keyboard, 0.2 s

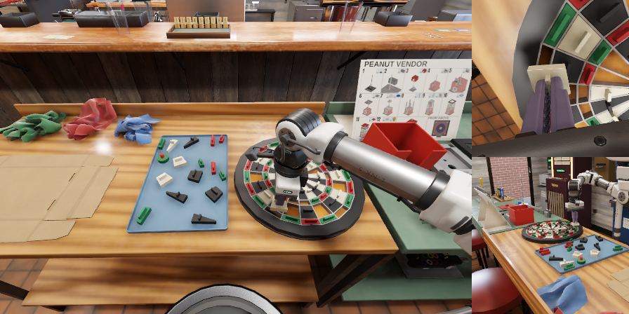R 115 451 308, 0 100 0, 15 0 99, 4. Base. Camera 526, 0 69 72, 100 0 0

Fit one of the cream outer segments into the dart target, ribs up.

> d28 f5 w1 e6 x4
